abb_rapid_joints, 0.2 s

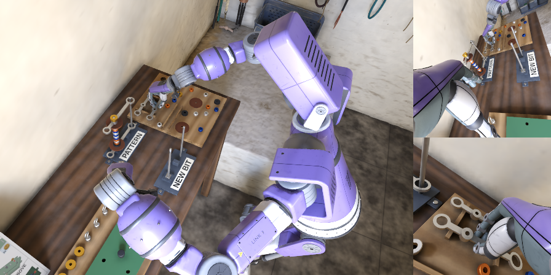R joints 103 42 -106 82 51 -44 65, 622 -203 32, 0 4 -100, 100 -3 0, 8, tips 15 34 125, 24 57 126, 7 58 125, -10 41 64. L joints 85 68 -40 92 105 -87 -40, 479 326 266, 0 0 -100, -47 88 0, 96, tips 15 12 123, 21 -106 124, 4 -106 125, -13 -107 122. Torso joints 467. Base. Camera 214 745 1156, 11 -61 -78, -93 -34 13
T_ROB_R: MoveAbsJ [102.6,41.6,-105.5,82.1,50.7,-43.9,65.4], vmax, fine, tool0;
T_ROB_R: g_MoveTo 8.1;
T_ROB_R: Set_thumb [15.0,34.4,124.7];
T_ROB_R: Set_index [24.1,56.7,125.9];
T_ROB_R: Set_middle [6.8,58.1,124.9];
T_ROB_R: Set_ring [-9.9,40.6,63.7];
T_ROB_L: MoveAbsJ [84.7,67.9,-39.5,91.7,104.9,-87.3,-39.6], vmax, fine, tool0;
T_ROB_L: g_MoveTo 96.0;
T_ROB_L: Set_thumb [15.1,12.0,123.1];
T_ROB_L: Set_index [21.1,-105.7,124.2];
T_ROB_L: Set_middle [4.0,-106.2,125.3];
T_ROB_L: Set_ring [-12.5,-106.9,121.5];
Set_torso [466.9];
Set_base [0.0,0.0,0.0];

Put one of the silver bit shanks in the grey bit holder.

T_ROB_R: MoveAbsJ [103.5,42.1,-105.2,83.2,51.4,-44.9,65.0], vmax, fine, tool0;
T_ROB_R: g_MoveTo 0.0;
T_ROB_R: Set_thumb [15.9,43.1,122.1];
T_ROB_R: Set_index [23.1,51.8,124.1];
T_ROB_R: Set_middle [6.6,55.8,123.8];
T_ROB_R: Set_ring [-9.9,40.6,60.8];
T_ROB_L: MoveAbsJ [84.7,68.0,-39.5,91.8,105.0,-87.2,-39.6], vmax, fine, tool0;
